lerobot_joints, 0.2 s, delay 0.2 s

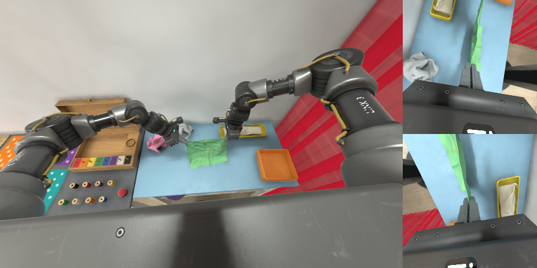R joints 89 25 -119 103 -57 -6 76, 480 -178 216, 0 7 -100, 100 -1 0, 2. L joints 64 29 -87 96 -52 -6 57, 483 51 213, -1 -56 -83, -100 1 1, 2. Torso joints 913. Base. Head -5 57. Camera 120 -6 835, 54 -5 -84, -9 -100 0
{"right_j1.pos": 88.8, "right_j2.pos": 24.6, "right_j3.pos": -119.2, "right_j4.pos": 102.5, "right_j5.pos": -57.2, "right_j6.pos": -6.1, "right_j7.pos": 76.3, "right_grip.pos": 2, "left_j1.pos": 64.0, "left_j2.pos": 28.8, "left_j3.pos": -87.0, "left_j4.pos": 96.2, "left_j5.pos": -52.2, "left_j6.pos": -6.1, "left_j7.pos": 56.7, "left_grip.pos": 2, "t1.pos": 912.9, "forward.pos": 0.0, "left.pos": 0.0, "turn_left.pos": 0.0, "pan.pos": -4.9, "tilt.pos": 57.0}

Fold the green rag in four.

{"right_j1.pos": 87.4, "right_j2.pos": 23.2, "right_j3.pos": -119.1, "right_j4.pos": 94.2, "right_j5.pos": -55.8, "right_j6.pos": -3.2, "right_j7.pos": 70.5, "right_grip.pos": 0, "left_j1.pos": 64.8, "left_j2.pos": 25.9, "left_j3.pos": -87.4, "left_j4.pos": 87.2, "left_j5.pos": -51.9, "left_j6.pos": -2.6, "left_j7.pos": 52.0, "left_grip.pos": 0, "t1.pos": 913.3, "forward.pos": 0.0, "left.pos": 0.0, "turn_left.pos": 0.0, "pan.pos": -4.8, "tilt.pos": 57.0}
